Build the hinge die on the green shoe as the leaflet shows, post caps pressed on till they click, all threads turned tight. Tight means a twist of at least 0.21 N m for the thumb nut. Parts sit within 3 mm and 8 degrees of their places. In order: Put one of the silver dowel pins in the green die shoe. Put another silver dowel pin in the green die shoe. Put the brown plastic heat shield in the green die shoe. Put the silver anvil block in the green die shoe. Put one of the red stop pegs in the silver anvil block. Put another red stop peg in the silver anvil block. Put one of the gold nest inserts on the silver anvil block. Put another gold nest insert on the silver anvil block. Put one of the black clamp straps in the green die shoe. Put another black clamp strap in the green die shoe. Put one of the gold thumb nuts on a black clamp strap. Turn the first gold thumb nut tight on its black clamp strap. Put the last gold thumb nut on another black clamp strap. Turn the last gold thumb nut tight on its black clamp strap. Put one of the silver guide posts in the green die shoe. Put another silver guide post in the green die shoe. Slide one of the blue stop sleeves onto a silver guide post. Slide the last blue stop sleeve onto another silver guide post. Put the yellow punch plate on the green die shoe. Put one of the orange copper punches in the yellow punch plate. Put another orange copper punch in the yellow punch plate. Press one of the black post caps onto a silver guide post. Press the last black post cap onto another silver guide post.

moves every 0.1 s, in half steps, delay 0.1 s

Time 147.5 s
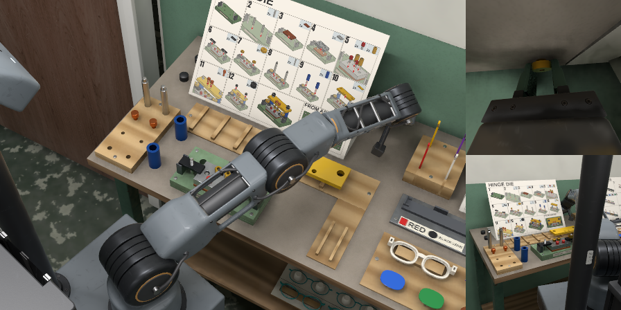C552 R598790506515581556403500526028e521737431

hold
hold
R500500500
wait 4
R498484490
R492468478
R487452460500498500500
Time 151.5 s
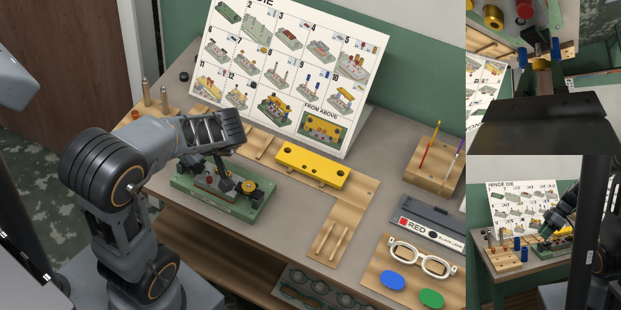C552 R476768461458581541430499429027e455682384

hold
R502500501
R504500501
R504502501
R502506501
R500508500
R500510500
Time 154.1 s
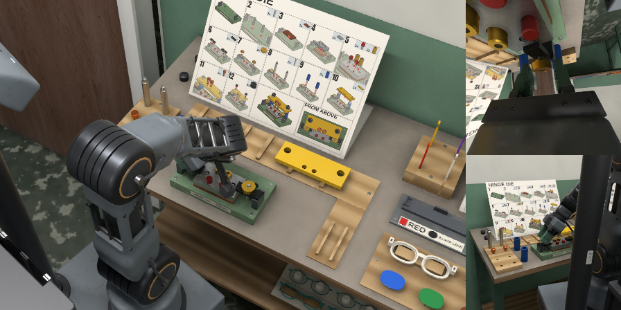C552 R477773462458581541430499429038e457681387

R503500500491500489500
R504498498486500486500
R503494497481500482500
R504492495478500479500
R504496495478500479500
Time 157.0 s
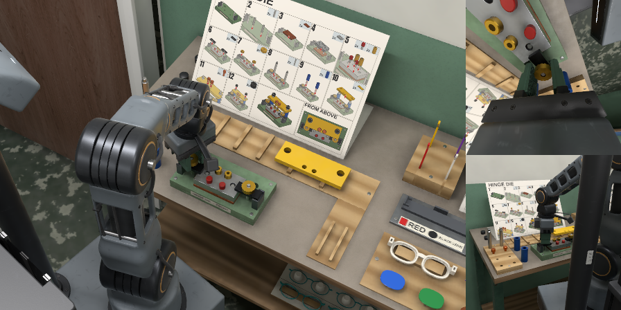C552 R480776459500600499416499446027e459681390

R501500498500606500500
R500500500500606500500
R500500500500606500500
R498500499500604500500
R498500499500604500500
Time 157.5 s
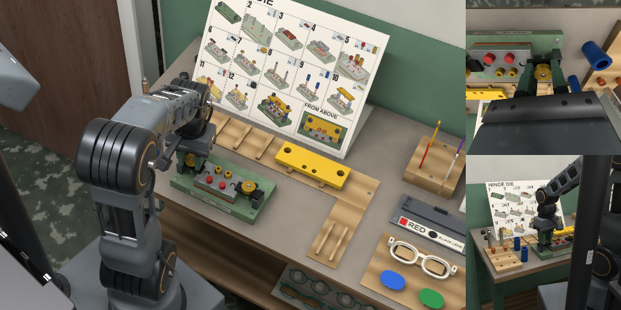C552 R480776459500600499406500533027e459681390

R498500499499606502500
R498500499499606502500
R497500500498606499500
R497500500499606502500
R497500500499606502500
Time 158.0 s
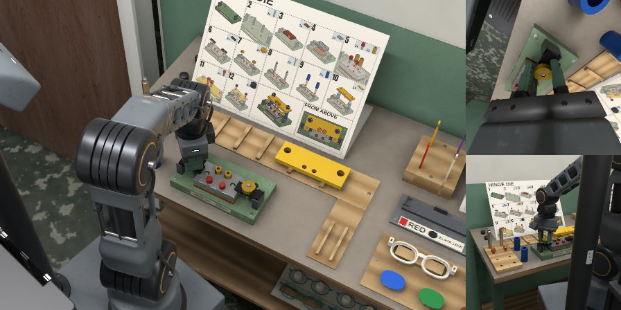C552 R480776459500600499476501597027e459681390

R497500500499606502500
R499500502499604502500
R499500502499604502500
R497500503499604502500
R497500503499606502500
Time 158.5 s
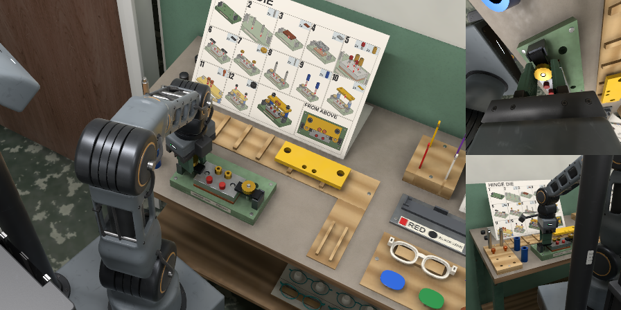C552 R480776459500600499575501566027e459681390

R497500503499606502500
R497500503499598502500
R499500504500562500500
hold
hold
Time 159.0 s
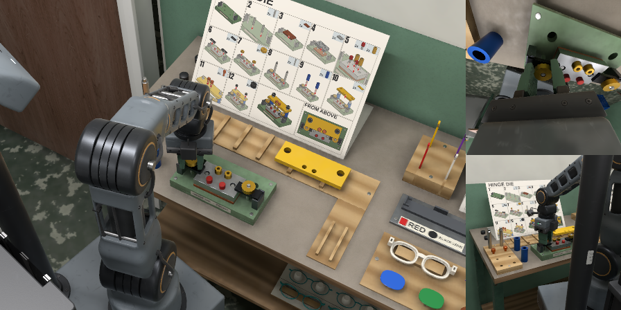C552 R480776459500600499600500494027e459681390

hold
R500500500500500500500
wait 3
R500500500500500500510
R500500500500500500509
hold
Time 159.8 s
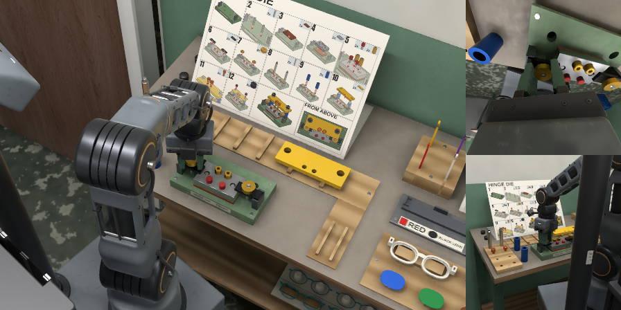C552 R480776459500600499600500494027e459681390

hold
R500500500500482500500
R500500503500442500500
R500500503499410502500
R499500502499400502500
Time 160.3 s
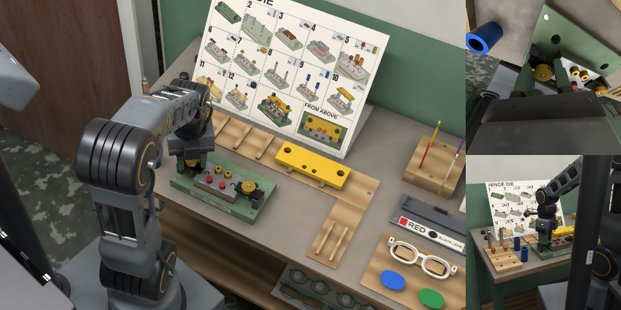C552 R480776459500600499599500514036e459681390

R500500500500398500500
R500500500500396500500
R500500500500396500500
R500498500502396501500
R501498498502396501500
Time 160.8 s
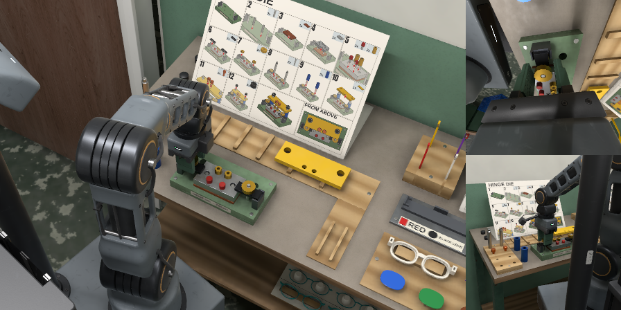C552 R480776459500600499536501593036e459681390

R503500500500398500500
R500502500498398499500
R499500502500396500500
R500500500500396500500
R500500500500396500500
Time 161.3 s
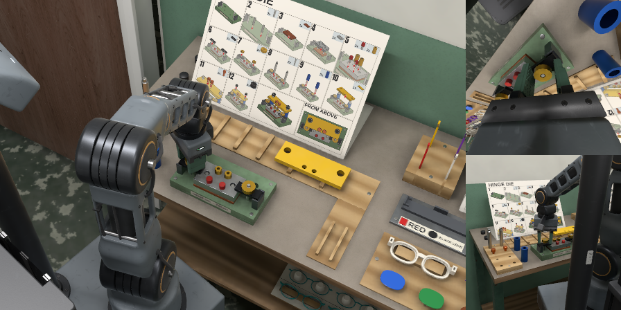C552 R480776459500600499442501582036e459681390

R500500500500398500500
R500500500500396500500
R500500500500396500500
R500500500500396500500
R500500500500396500500
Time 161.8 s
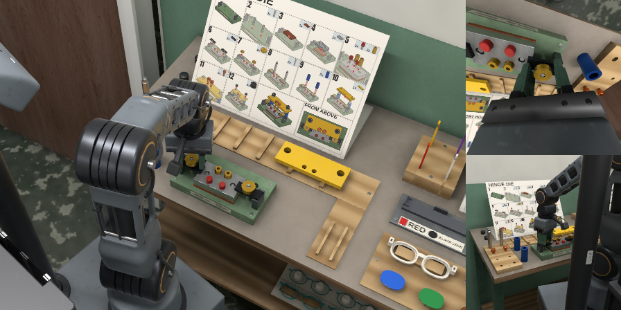C552 R480776459500600500400500497036e459681390

R500500500500398500500
R500500500500396500500
R501500498500398500500
R500500500500398500500
R500500500500396500500
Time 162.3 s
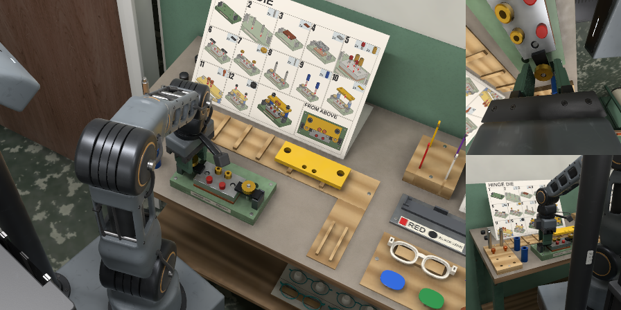C552 R480776459500600500447500415036e459681390

R500500500500396500500
R500500500500396500500
R500500500500396500500
R500500500500398500500
R500498500500414500500
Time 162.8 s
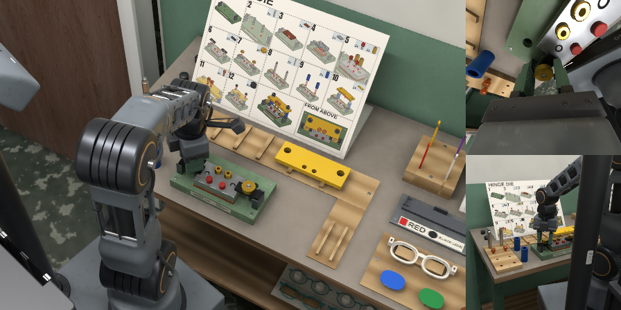C552 R480776459499600499541500409036e459681390

R500498500500452500500
hold
hold
R502500501500502500464
hold
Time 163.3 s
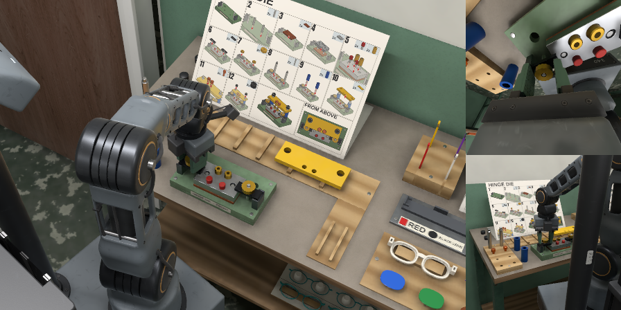C552 R480776459499600499567500425036e459681390

hold
hold
hold
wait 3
R500500500500542500500
R500500500500586500500
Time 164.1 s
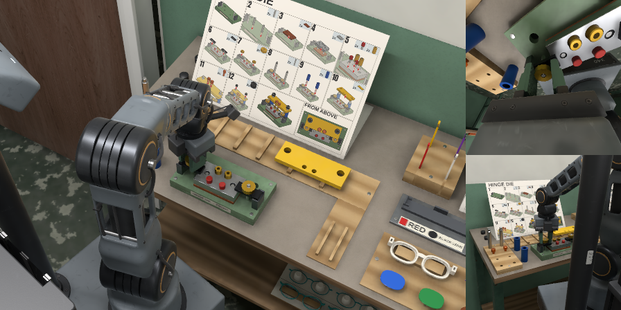C552 R480776459500600499566499425027e459681390

R499500502500604500500
R499500502500604500500
R499500502498604499500
R499500502498604499500
R499500502498604499500
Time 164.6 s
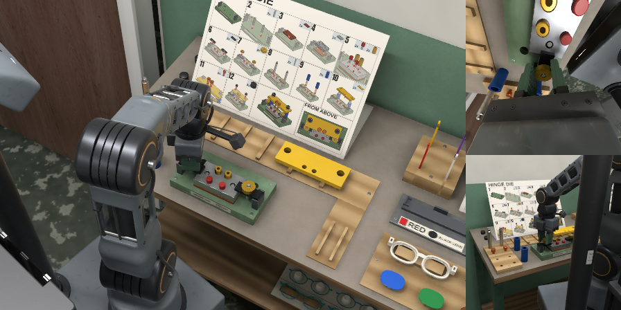C552 R480776459500600499482499402027e459681390

R499500502498604499500
R499500502498602499500
R499500502498604499500
R499500502500604500500
R499500502500604500500
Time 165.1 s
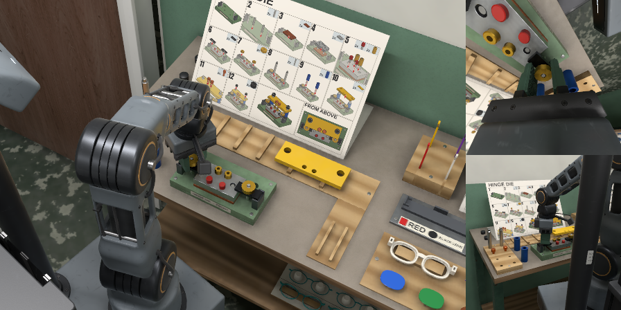C552 R480776459500600499408500461027e459681390

R500500503500604500500
R500500503500604500500
R500500503498602499500
R500500503497602500500
R500500503500604500500
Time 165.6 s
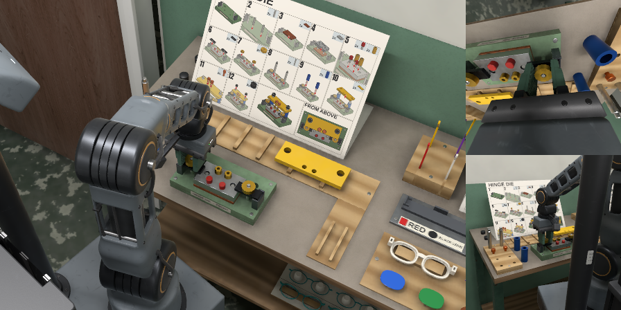C552 R480776459500600499416500554027e459681390

R500500503500604500500
R500500503498604499500
R502500501498604499500
R502502501500604500500
R502502501498604499500
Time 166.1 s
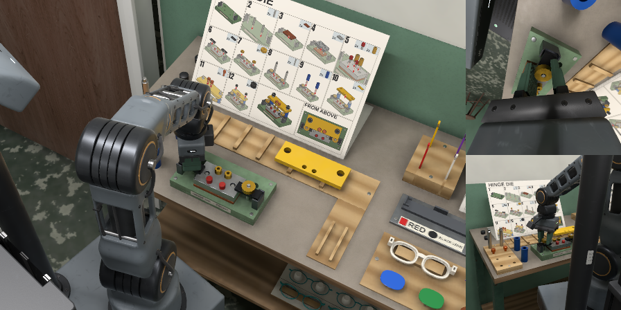C552 R480776459499600499499501600027e459681390

R502502501498604499500
R502502501500602500500
R500502500500604500500
R500502500497604500500
R500502500497604500500
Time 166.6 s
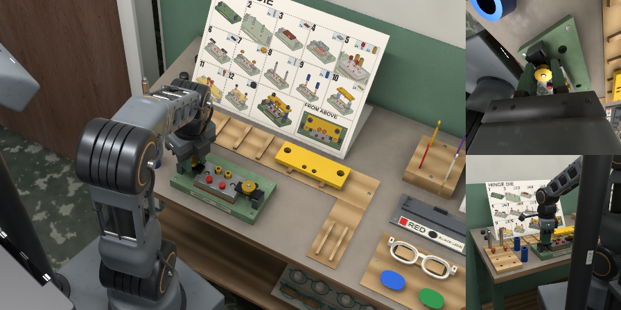C552 R480776459499600500583501556027e459681390

R500502500500596500500
R500502500500560500500
hold
hold
hold
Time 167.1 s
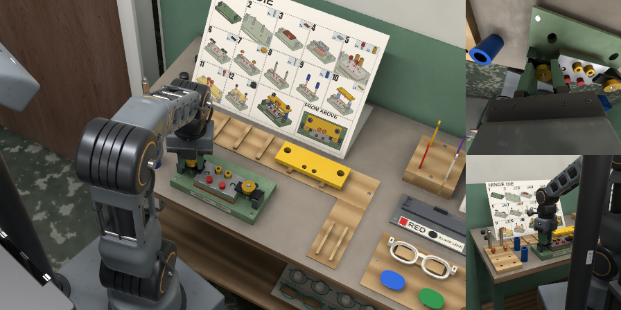C552 R480776459500600500600500494027e459681390

R500500500499500502510
R500500500499500502509
R500500500500500500500
hold
hold
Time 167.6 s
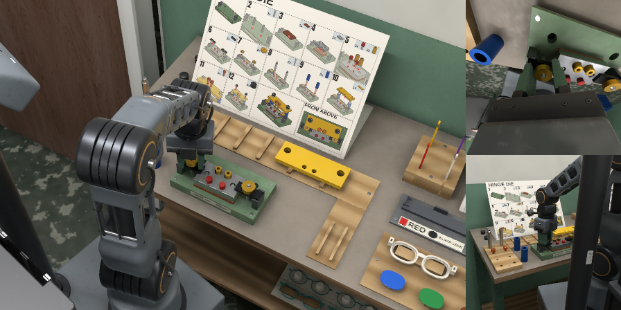C552 R480776459499600500600501494035e459681390

hold
R500500500500476500500
R500500500500434500500
R500500500500406500500
R500500500500398500500
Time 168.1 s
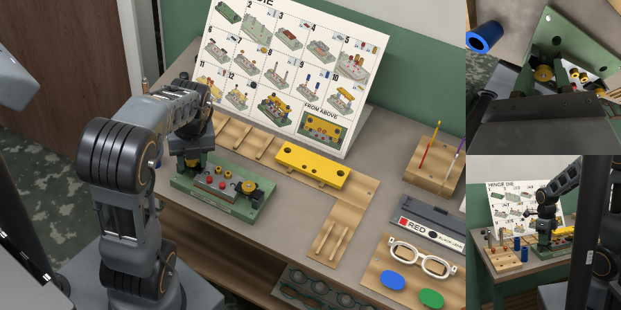C552 R480776459499600499597501526036e459681390

R500500500501398498500
R500500500501396498500
R500500500500396500500
R500500500500396500500
R500500500500398500500
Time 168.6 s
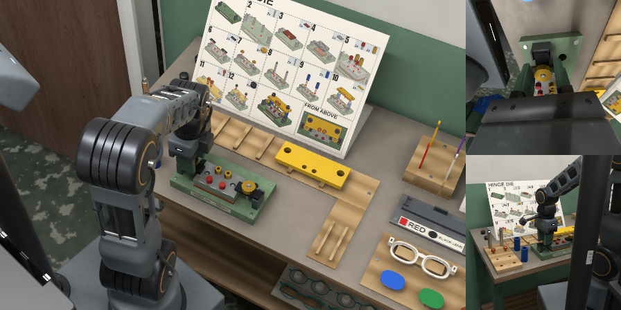C552 R480776459500600499532501595036e459681390

R501500498500396500500
R500500500500396500500
R500500500500398500500
R500500500500398500500
R500500500500396500500
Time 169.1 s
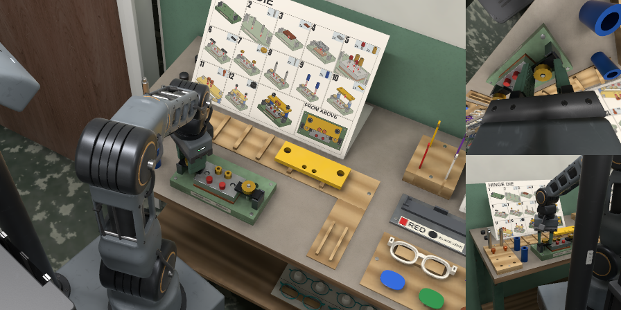C552 R480776459500600500439500580036e459681390

R500500500502396501500
R500500500503396500500
R500500500501396498500
R500500500500396497500
R500500500500396500500
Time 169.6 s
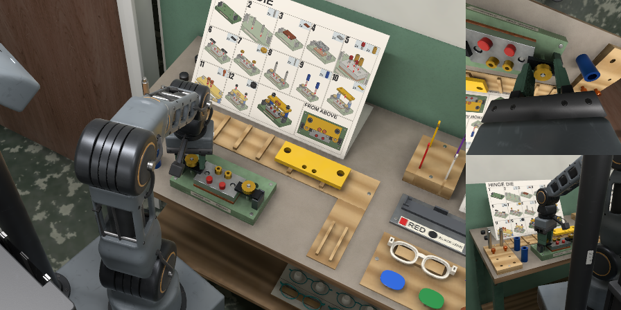C552 R480776459500600501400500494036e459681390

R500500500500396500500
R500500500500398500500
R500500500501396498500
R501500498501396498500
R501500498500398500500
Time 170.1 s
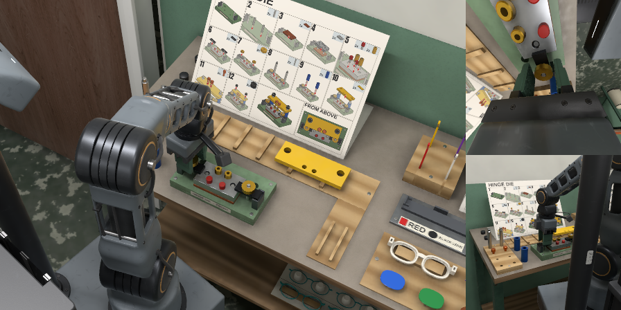C552 R480776459499600500450500413036e459681390

R500500500500398500500
R500500500501396498500
R500500500501396498500
R500500500500396500500
R500500500500420500500
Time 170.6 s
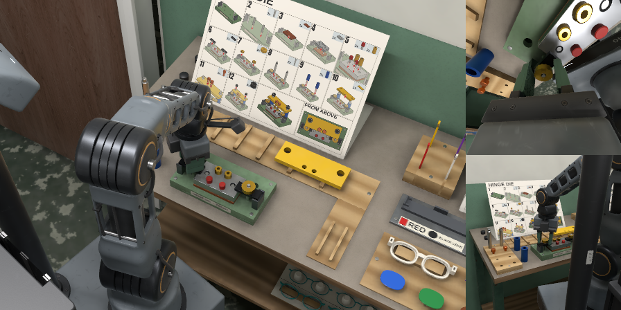C552 R480776459499600500544500410036e459681390

R500500500500462500500
hold
hold
R500500500500500500464
hold
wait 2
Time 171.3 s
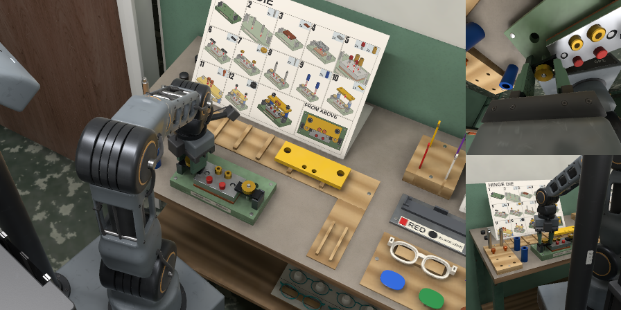C552 R480776459499600499567500425035e459681390

hold
hold
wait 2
R499500502500544500500
R500500503500588500500
R500500503500604500500
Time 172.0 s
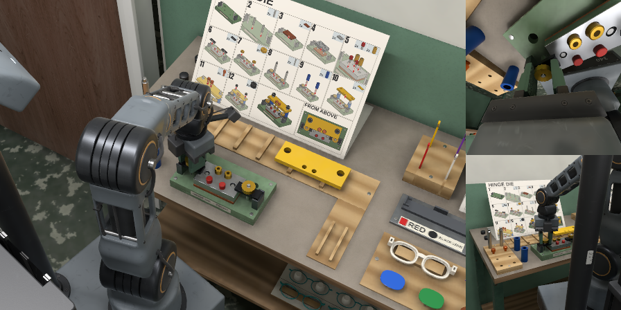C552 R480776459499600499556500417027e459681390

R500500503500606500500
R500500500500606500500
R500500500498606499500
R500500500498606499500
R500500500498602499500
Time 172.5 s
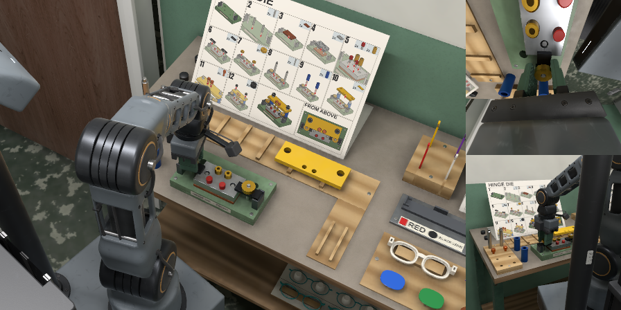C552 R480776459500600500462500407027e459681390

R500500500497604500500
R500500500497604500500
R500500500497604500500
R500500500499604502500
R500500500499604502500
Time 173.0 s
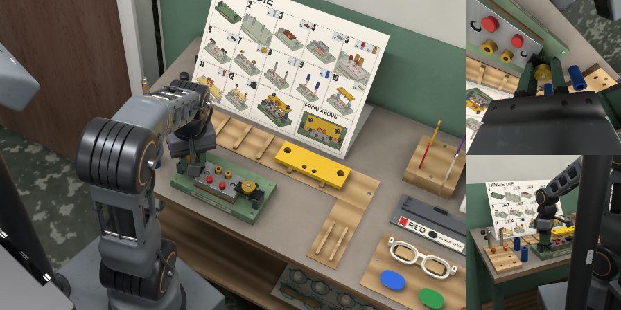C552 R480776459500600499402500480027e459681390

R500500500499604502500
R500500500499604502500
R500500500499604502500
R500500500499604502500
R499500502499604502500
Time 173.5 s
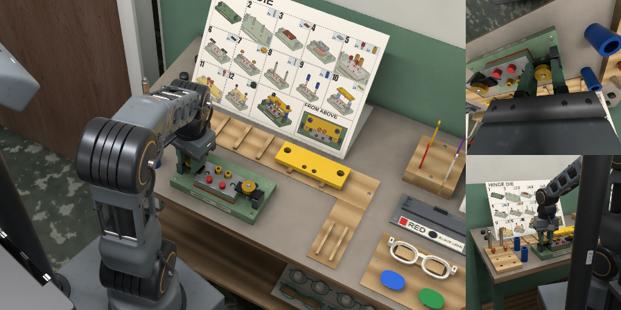C552 R480776459500600499429500570027e459681390

R499500502499604502500
R499500502499604502500
R499500502499604502500
R499500502497604500500
R499500502497604500500
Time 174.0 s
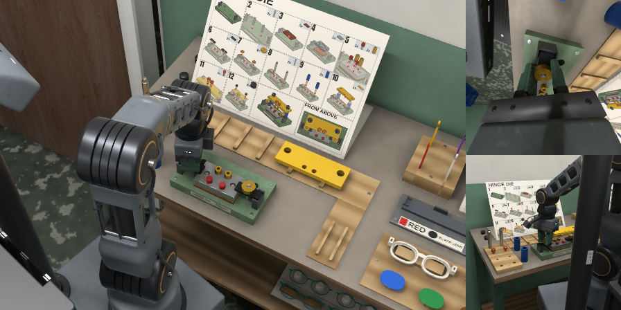C552 R480776459499600499519501598027e459681390

R499500502499604502500
R499500502499604502500
R499500502499604502500
R499500502499604502500
R499500502499596502500
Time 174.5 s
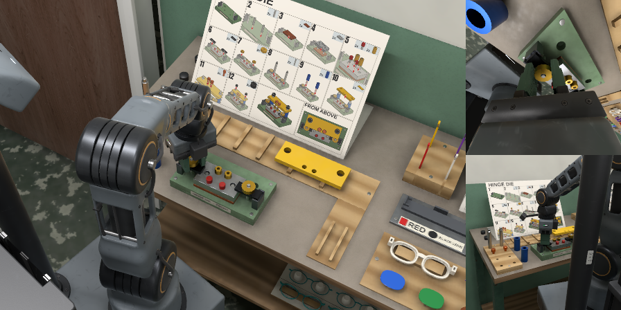C552 R480776459499600500592501538027e459681390

R499500502499560502500
R499500502499522502500
hold
hold
R499500502499498502510
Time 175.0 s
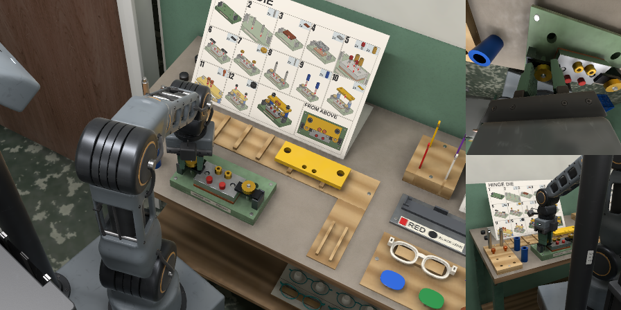C552 R480776459500600500600500492027e459681390

R499500502499498502509
hold
hold
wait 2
R500500500500492500500
R500500500500456500500
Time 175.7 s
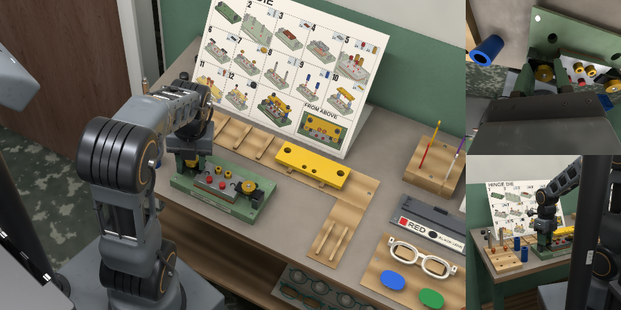C552 R480776459499600499600501493036e459681391

R501500498500418500500
R501500498500400500500
R500500500500396500500
R500500500500396500500
R502498501502396501500
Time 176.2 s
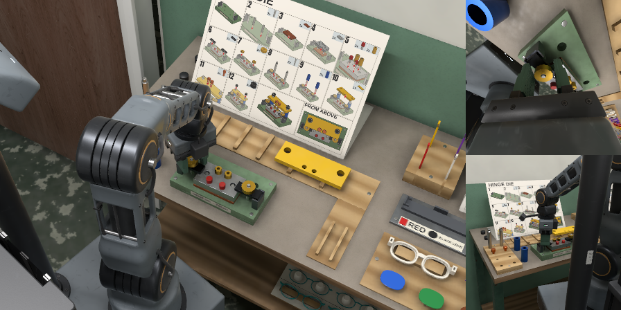C552 R480777459499600499580501560036e459681391

R500498500502396501500
R500500500501396498500
R500500500501396498500
R500500500500398500500
R500500500500398500500
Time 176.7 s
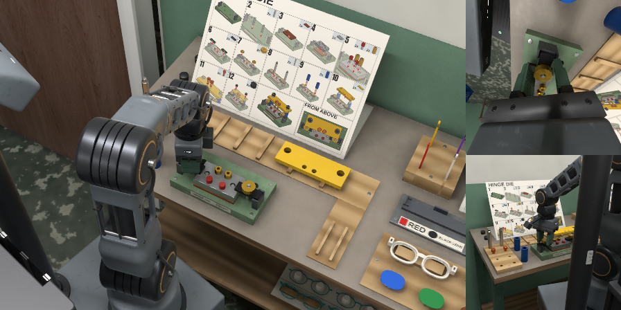C552 R480776459500600499504501600036e459681390

R500500500500396500500
R500500500500396500500
R500500500501398498500
R500500500501396498500
R500500500500396500500
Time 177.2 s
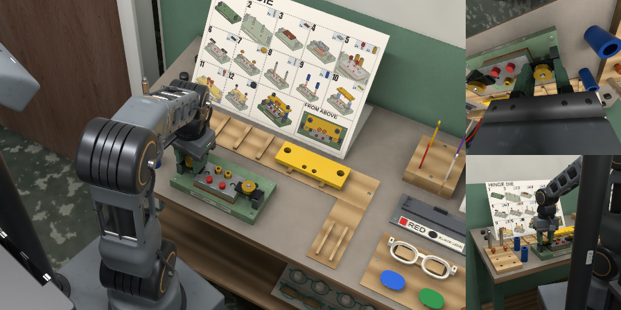C552 R480776459500600500414500551036e459681390

R500500500500398500500
R500500500500398500500
R500500500500396500500
R502500501501396498500
R500500500501396498500
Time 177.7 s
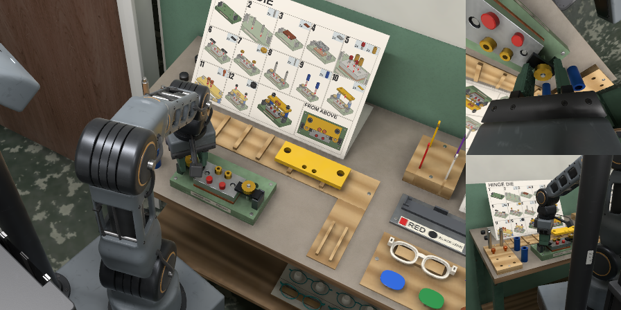C552 R480776459500600500410500457036e459681390

R501500498500396500500
R500500500500398500500
R500500500501396498500
R498500499501396498500
R500500500500398500500
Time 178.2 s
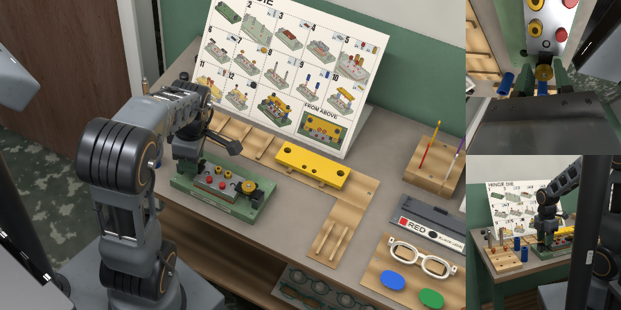C552 R480776459499600501486501401036e459681390

R500500500500396500500
R500500500500404500500
R500500500500440500500
hold
hold
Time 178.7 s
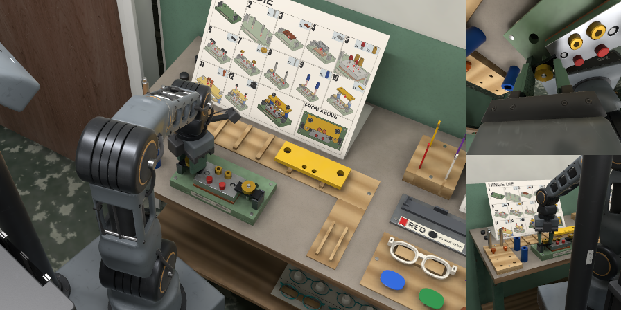C552 R480776459498600499564501423036e459681391

R500500500501500498464
hold
hold
hold
hold
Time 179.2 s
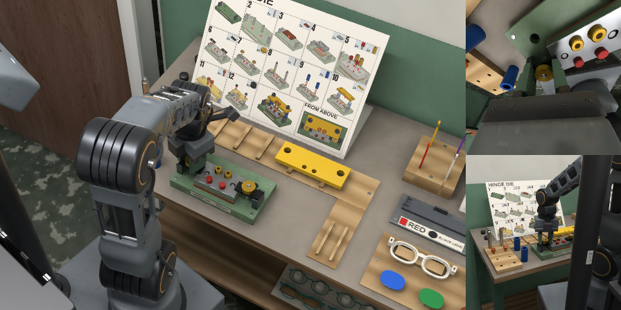C552 R480776459499600500566500425027e459681390

hold
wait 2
R499500502500544503500
R499500502500588503500
R499500502499604502500
R499500502499604502500
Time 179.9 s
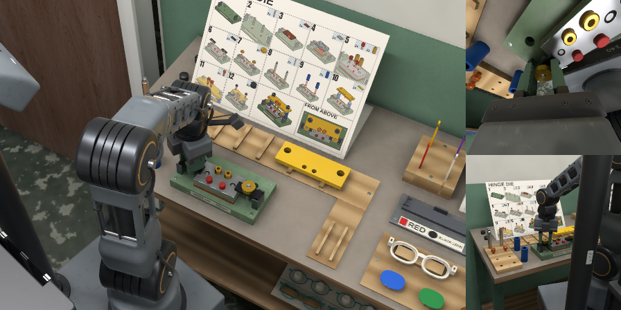C552 R480777459499600500538500408027e459681390

R499500502500604503500
R499500502500604503500
R499500502499606502500
R499500502499606502500
R499500502499606502500
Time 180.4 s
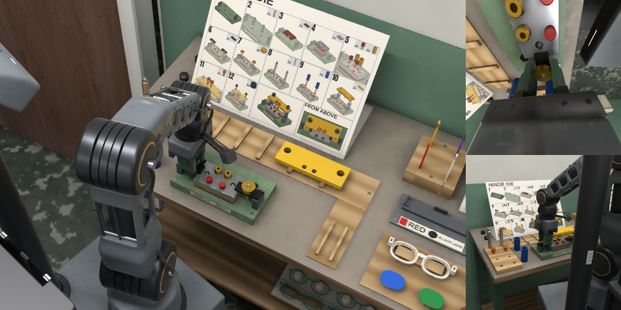C552 R480777459500600501445500416027e459681390

R499500502499604502500
R499500502499604502500
R499500502499606502500
R500500503500606503500
R500500503500606503500
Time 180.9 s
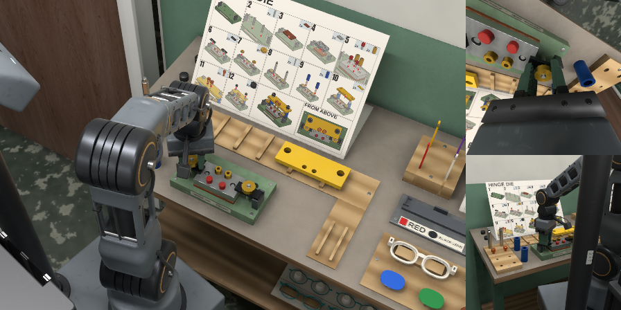C552 R480777459501600500400501499027e459681390

R500500503500606503500
R500500503500604503500
R500500503500604503500
R500500503500606503500
R500500503500606503500
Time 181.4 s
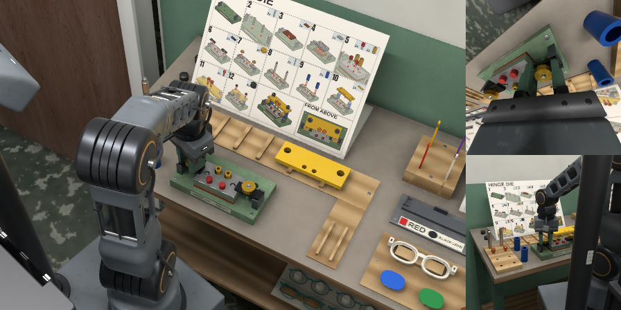C552 R480777459501600499443501582027e459681390

R499500502500606503500
R499500502500606503500
R500500500499604502500
R500500500499604502500
R500500500499604502500
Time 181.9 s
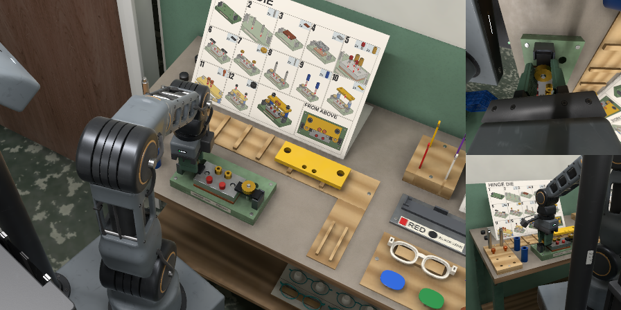C552 R480777459500600499538501593027e459681391

R500500500499604502500
R500500500499604502500
R500500500499604502500
R500500500499596502500
R500500500500560503500
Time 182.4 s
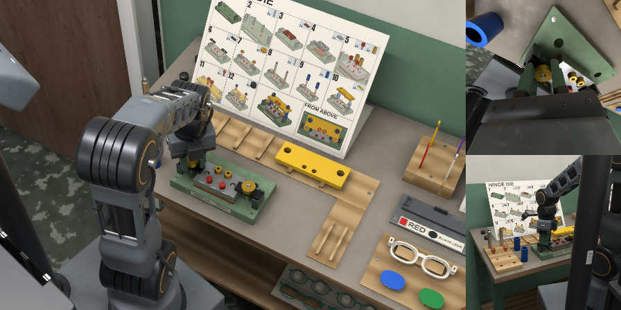C552 R480777459499600499598501520027e459681391

R499500502500522503500
hold
hold
R500500500500500503510
R500500500500500503509
hold
